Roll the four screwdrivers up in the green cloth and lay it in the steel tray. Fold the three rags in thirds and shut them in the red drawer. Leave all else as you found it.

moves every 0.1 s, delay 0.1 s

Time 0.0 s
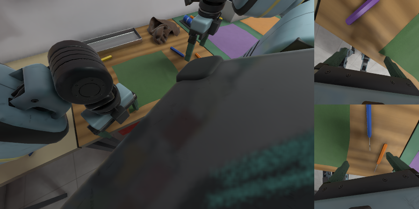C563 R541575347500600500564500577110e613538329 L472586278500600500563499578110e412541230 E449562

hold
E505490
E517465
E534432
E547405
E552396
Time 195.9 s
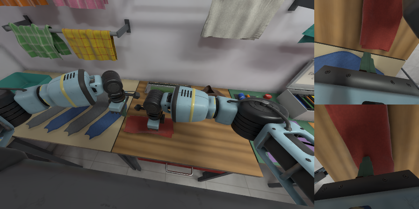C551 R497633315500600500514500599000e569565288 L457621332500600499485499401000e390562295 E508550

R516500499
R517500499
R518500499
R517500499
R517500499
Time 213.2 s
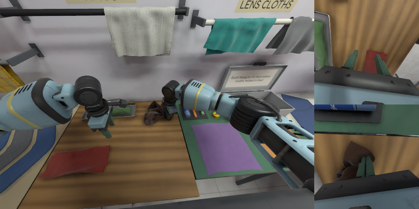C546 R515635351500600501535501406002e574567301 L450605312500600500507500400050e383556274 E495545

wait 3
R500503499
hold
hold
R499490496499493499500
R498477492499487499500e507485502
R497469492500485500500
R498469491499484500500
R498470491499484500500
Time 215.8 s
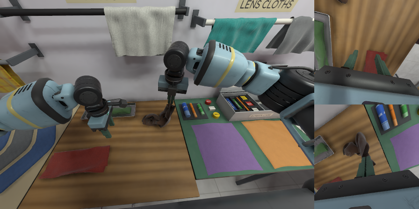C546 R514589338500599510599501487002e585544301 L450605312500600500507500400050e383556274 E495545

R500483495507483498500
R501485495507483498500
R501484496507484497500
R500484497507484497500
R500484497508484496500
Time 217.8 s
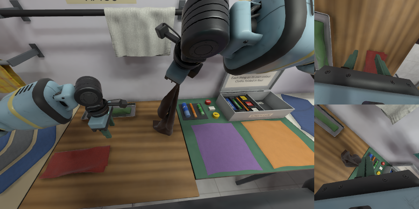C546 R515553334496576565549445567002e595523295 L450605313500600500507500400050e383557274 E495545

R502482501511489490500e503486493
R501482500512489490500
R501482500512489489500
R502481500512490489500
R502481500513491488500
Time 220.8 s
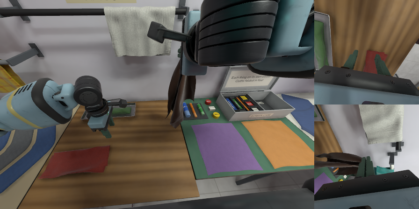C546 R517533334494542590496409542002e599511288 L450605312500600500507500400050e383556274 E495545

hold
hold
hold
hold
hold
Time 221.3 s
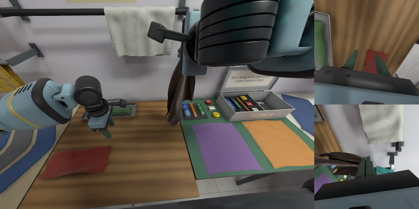C546 R517533334494542590496409542002e599511288 L450605312500600500507500400050e383556274 E495545

hold
hold
hold
hold
hold
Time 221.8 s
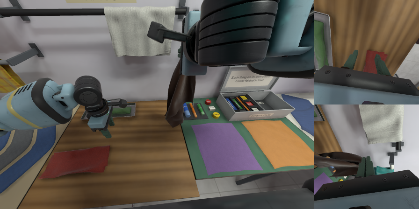C546 R517533334494542590496409542002e599511288 L450605312500600500507500400050e383556274 E495545

hold
hold
hold
hold
hold
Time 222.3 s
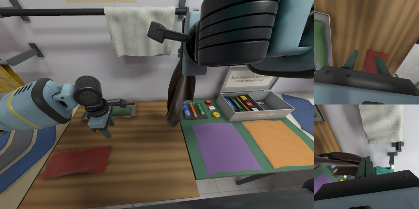C546 R517533334494542590496409542002e599511288 L450605312500600500507500400050e383556274 E495545

hold
hold
hold
hold
hold
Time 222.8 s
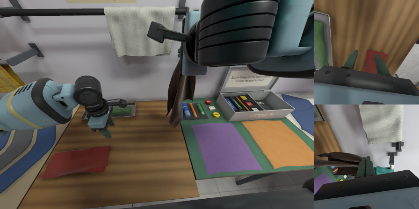C546 R517533334494542590496409542002e599511288 L450605312500600500507500400050e383556274 E495545

hold
hold
hold
hold
hold
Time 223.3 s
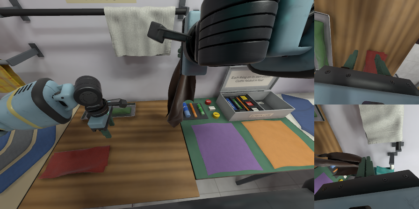C546 R517533334494542590496409542002e599511288 L450605312500600500507500400050e383556274 E495545

hold
hold
hold
hold
hold
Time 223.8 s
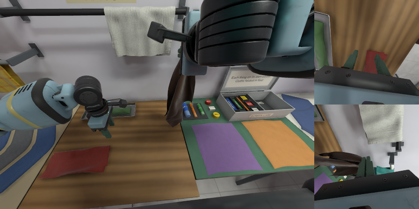C546 R517533334494542590496409542002e599511288 L450605312500600500507500400050e383556274 E495545

hold
R499500500499500503500 L502499500500500498500
R499500500498501507500 L503498500500500495500
R499501499497501509500 L504498499501500494500
R498501499497501510500e505503499 L504497499501500493500
R497501499496502510500 L505497500501500492500
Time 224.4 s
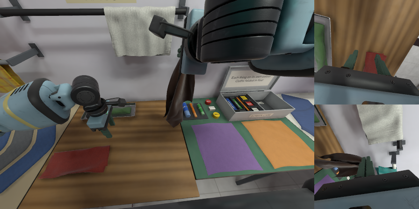C546 R517533334491544589504411545002e600513288 L451604312506600500507500400050e382557273 E495545

R498500500496502511500 L505497500501500492500
R497501500495502512500 L506497499500500491500
R498501500495503513500 L506497499500500491500
R497501499495503513500 L507497499501500490500
R497501499494503513500 L507496499501500490500
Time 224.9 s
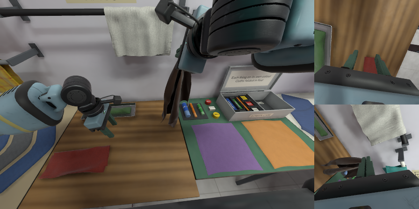C546 R515534334485549586525418551002e601515288 L454603312521598501507499400050e378559269 E495545

R497501499494503514500 L507496499501500490500
R497501499494503515500 L507496499501500489500
R497502499493503515500 L507497499501499488500
R496501499492504515500 L507496499501500488500
R496501499492504515500e502505500 L508496498501500488500
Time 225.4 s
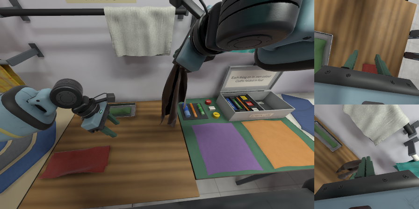C546 R513534333476554581548434558002e604520289 L457600311540592503507500400050e374562264 E495545

R496501499492504515500e504504499 L508495499501500488500
R496501499491504516500 L508495499501500488500
R497501499491505516500 L508495499501500488500
R497502499491505515500 L508496499501500488500
R496501499491504515500 L508496499501500488500
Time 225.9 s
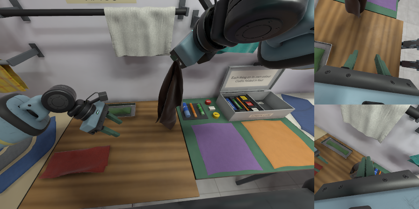C546 R511535333466558574568461562002e605524289 L462598311559581504507500400050e371565259 E495545

R496502499490504515500 L508496499501500488500
R496501499490505515500 L509495499501500487500
R496501499490505515500 L508496499501499487500
R496501499490505514500 L507496499501499488500e497505492
R497501500490504513500 L508496499501500489500
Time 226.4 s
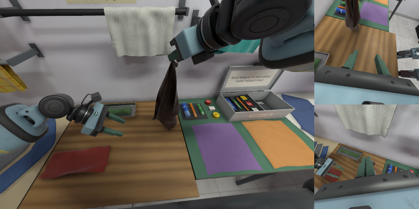C546 R509536332456560567580493559002e607529290 L466596310576565506507500400050e369570254 E495545

R497502499490504513500 L508496499501500489500
R497502499490505513500 L508496499501500488500
R496501499490505513500 L507496499501500488500
R496501499490504512500 L507496498501500489500
R497501499490504511500e503505499 L507496499501500490500
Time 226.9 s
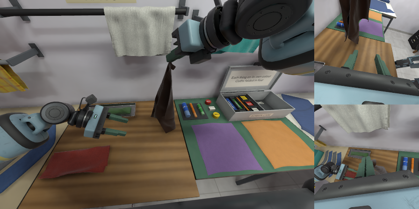C546 R508536332447560560583523551002e608534290 L470593309588547507508500400050e369574250 E495545

R497501499490504510500 L508496499501500490500
R497500499491503510500 L507496499501500490500
R497501500491503510500 L506497499501500491500
R498501500491503509500 L505497499500500492500
R498501499492503508500 L505497499500500493500
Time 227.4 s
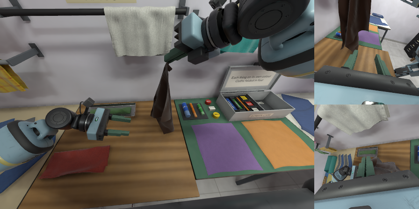C546 R506536331439559553579547539002e609537290 L474591309595531507507500400050e370581247 E495545

R498501499493503507500 L505497500501500493500
R498501499493503506500 L504498500501500493500
R498500500494502506500 L503499499500500494500
R498500500496501504500 L502499499
hold
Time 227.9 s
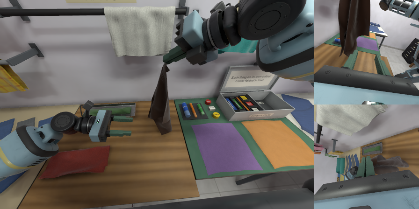C546 R505537331434558548574562528002e610540290 L476590308598518507507499400050e372586246 E495545

hold
hold
hold
hold
hold
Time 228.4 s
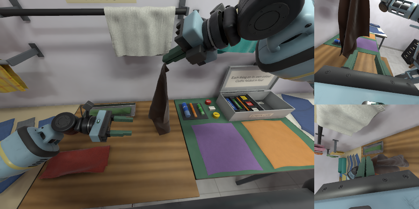C546 R505537331433558547573563526002e609540290 L476590308598518507507499400050e373586246 E495545

hold
hold
hold
hold
hold
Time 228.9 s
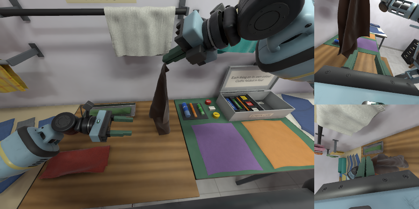C546 R505537331433558547573563526002e609540290 L476590308598518507507499400050e373586246 E495545

hold
hold
hold
hold
hold
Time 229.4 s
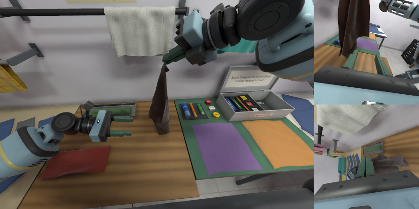C546 R505537331433558547573563526002e609540290 L476590308598518507507499400050e373586246 E495545

hold
hold
hold
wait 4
L507497499498494502497e494490501
L514493497496487504500e490480502
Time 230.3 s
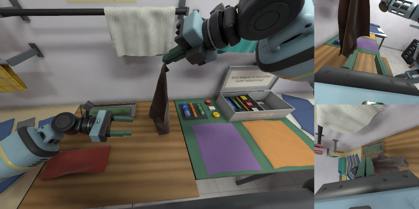C546 R505537331433558547573563526002e609540290 L476590308598518508508499400050e373586246 E495545

L516491497495485504500e489475504
L514492498495485502500
L511494499496488501500
L509495498497491500500
L508496499498492500500
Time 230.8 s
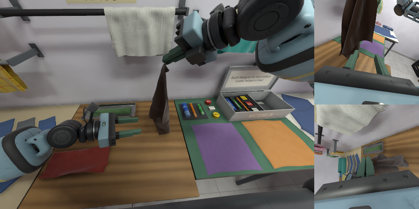C546 R505537331433558547573563526002e609540290 L484586307593524530532492406047e368575249 E495545

L509496498498492500497
L512495498498492499500
L512495500498490499500e516538497
L512495502498489498500
L512495502498488497500
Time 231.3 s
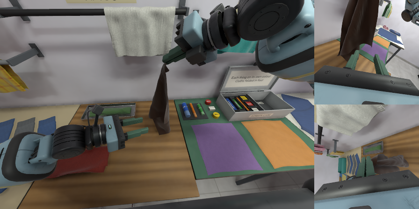C546 R505537331433558547573563526002e609540290 L490584306587524543546488412044e372581250 E495545

L513495501499489497500
L513496501499491498497
L513497501499493498497
L512497501500493497500
L512498500500494497500
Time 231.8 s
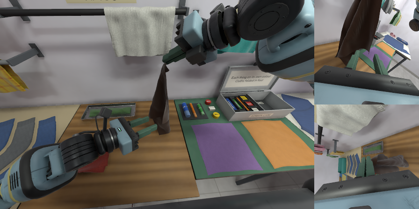C546 R505537331433558547573563526002e609540290 L497581307579521557561483422041e387601250 E495545

L512498500500496498500
L512499501500497499500
L512500502
L512500502
L512500503
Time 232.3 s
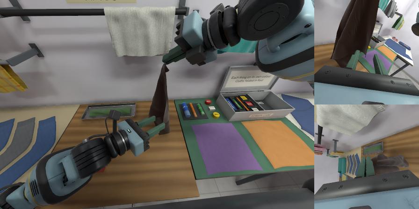C546 R505537331433558547573563526002e609540290 L503581307577519561564482425041e395607251 E495545

L511501505
L510502507
L510503508
L510503509
L509503510
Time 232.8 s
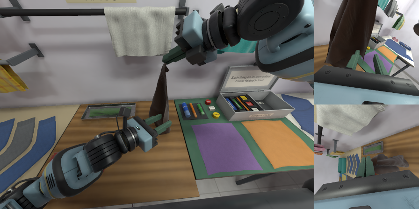C546 R505537331433558547573563526002e609540290 L509582310577519561564482425041e402608254 E495545

L508504510
L505503506
hold
hold
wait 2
L500500501500500500490
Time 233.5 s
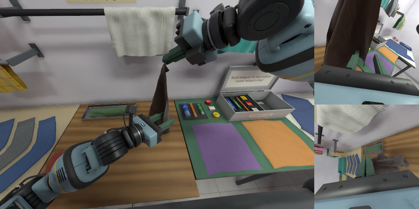C546 R505537331433558547573563526002e609540290 L511583314577519561564482425041e405609256 E495545

L499500502500500500477
hold
L499500501
hold
L500500500500500500482
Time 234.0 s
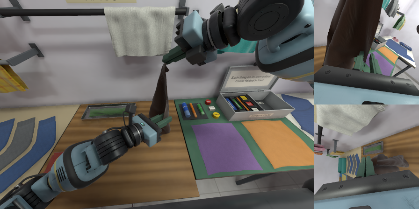C546 R505537331433558547573563526002e609540290 L511583314577519561564482425018e405609257 E495545

L500500500
hold
hold
hold
hold
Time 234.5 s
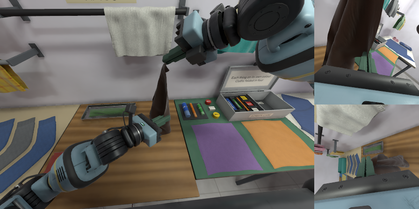C546 R505537331433558547573563526002e609540290 L511583314577519561564482425002e405609257 E495545

hold
hold
hold
R502500501 L493496500502499504500
R504501501 L486493499505498508500
R504501501 L483490499506498510500
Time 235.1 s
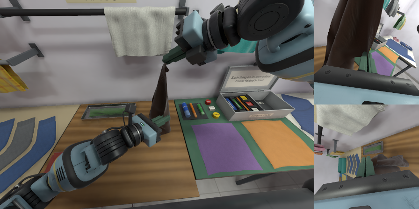C546 R505537331433558547573563526002e610541290 L509582314576520562565486426002e403607258 E495545

R503501501 L483491500505498511500e486483511
R503500501 L484490501505498511500e487481512
R504501501 L484490501505498511500
R504500501 L485490500505498511500
R503501501 L485490501505498512500
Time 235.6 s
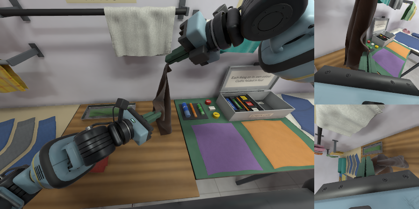C546 R507538332433558547573563526002e612541289 L500577314568528567569507428002e396597263 E495545

R503501501 L485490502505498512500
R503501501 L485489502505498512500
R503501501 L485489501505498512500
R503501501 L486489501505498512500
R503501501 L486489502505498512500
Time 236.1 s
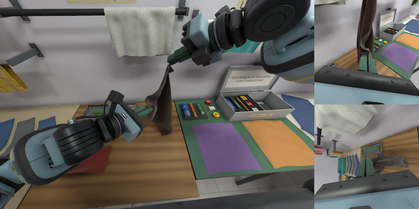C546 R509538332433558547573563526002e612542288 L493572315560535572568526431002e393590267 E495545

R502501501 L487489503504498513500
R502501501 L487488503504498513500
R502501501 L488487503504498513500
R503501501 L487487504504498513500
R502501501499500500500 L488487505504498513500
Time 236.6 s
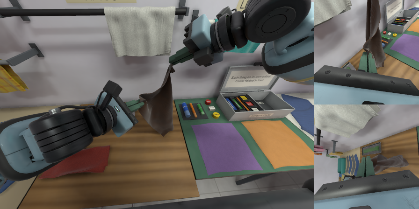C546 R510538333433558547573563526002e614542287 L485564316547542578561549437002e391577274 E495545

R502501501498499500500 L488488505503498514500e500475511
R502501500 L488487506503498514500e500474510
R503501501498499501500 L488487507503498514500
R502501501498499501500 L488486507503498514500
R501501501497499500500 L488486508503498515500
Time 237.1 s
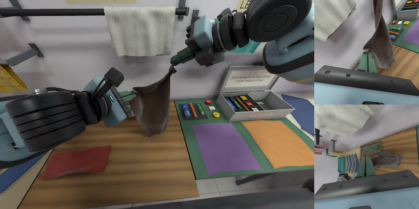C546 R511539333432559544572564526002e614543287 L479558320532547582548567443002e391564279 E495545

R501501500497499500500 L488486509503498515500
R501501500497499501500 L489486509503497515500
R502501501497499501500 L489485509503497515500
R502501501497499501500 L489485510502497515500
R502502501497498501500 L489485511502498515500
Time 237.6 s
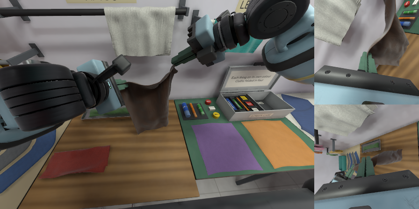C546 R512540334431560540571566524002e614544287 L473550324515549586530581449002e394552283 E495545

R501502501497498501500 L490484511502498516500
R501501501497498500500 L490484511502497516500e505476504
R501501500496498500500e500498500 L490484511501497516500e504471502
R501501500496499501500 L491485511501497515500e502467499
L494490507501498509500e501477498
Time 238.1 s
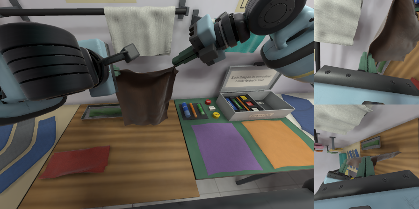C546 R513540334429562534570568522002e614544287 L468542330499548588510587452002e396541284 E495545

R500501500
hold
hold
hold
hold
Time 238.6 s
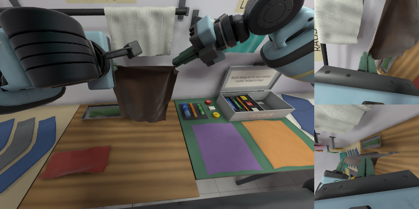C546 R513541334429562533570569521002e614544287 L466540331493547588504588453002e396536283 E495545

hold
hold
hold
hold
hold
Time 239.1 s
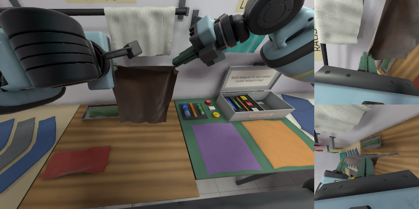C546 R513541334429562533570569521002e614544287 L466540331493547588504588453002e396536283 E495545

hold
hold
hold
hold
hold
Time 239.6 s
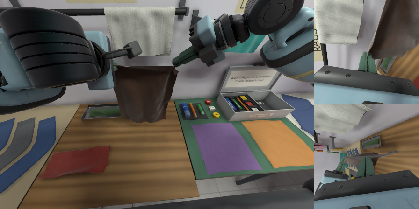C546 R513541334429562533570569521002e614544287 L466540331493547588504588453002e396536283 E495545

hold
hold
hold
hold
hold
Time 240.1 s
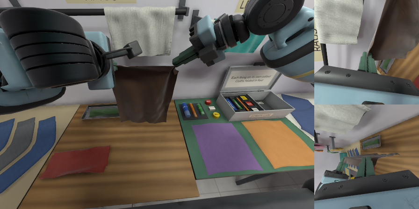C546 R513541334429562533570569521002e614544287 L466540331493547588504588453002e396536283 E495545

hold
hold
hold
hold
hold
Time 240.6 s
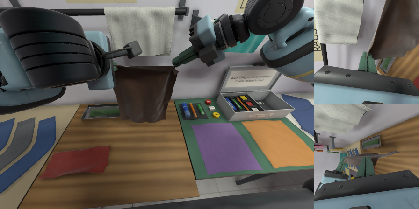C546 R513541334429562533570569521002e614544287 L466540331493547588504588453002e396536283 E495545

R500500501 L500500501 B499500500
R500500504 L500500503 B497500500
R500500506 L500500506 B494500500
R500500508 L499500508 B491500500
R500499510 L499500510 B489500500
